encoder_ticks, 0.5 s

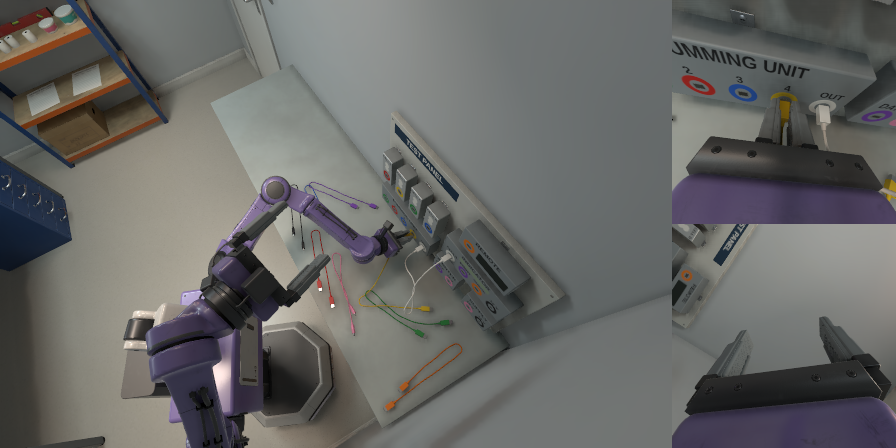R joints 157 1 104 32 89 82 -148, 402 60 786, 71 69 -16, -43 60 67, 94. L joints 119 49 46 103 17 68 83, 667 328 105, 80 33 -50, 38 -92 0, 15. Torso joints 690. Base. Camera 484 -160 1235, -5 46 -89, 99 -11 -12
3836,2060,3234,2410,3065,2978,369,94,3403,2607,2568,3221,2246,2827,2990,15,690,0,0,2048

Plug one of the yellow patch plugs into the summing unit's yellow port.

3833,2053,3234,2399,3066,2978,363,94,3387,2597,2574,3186,2247,2804,2993,0,690,0,0,2048
